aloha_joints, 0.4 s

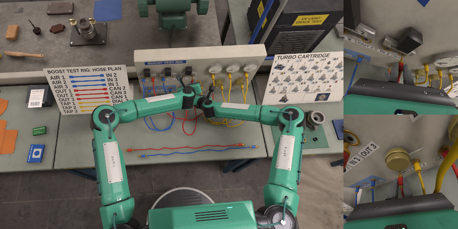R joints 87 28 -118 92 -160 39 -57, 746 -87 82, 75 26 -60, -1 -91 -41, 14. L joints 98 11 -114 87 -138 48 -65, 745 -72 208, 74 -28 -61, -3 -92 39, 13. Torso joints 740. Base. Camera 152 86 1270, 37 -3 -93, -8 -100 0
[1.715, 0.196, -1.983, 1.523, -2.417, 0.831, -1.142, 0.12, 1.516, 0.496, -2.053, 1.597, -2.792, 0.676, -0.998, 0.12, 0.740, 0.000, 0.000, 0.000]

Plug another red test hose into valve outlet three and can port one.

[1.708, 0.183, -1.985, 1.465, -2.400, 0.790, -1.179, 0.00, 1.533, 0.476, -2.069, 1.536, -2.728, 0.610, -1.041, 0.00, 0.740, 0.000, 0.000, 0.000]
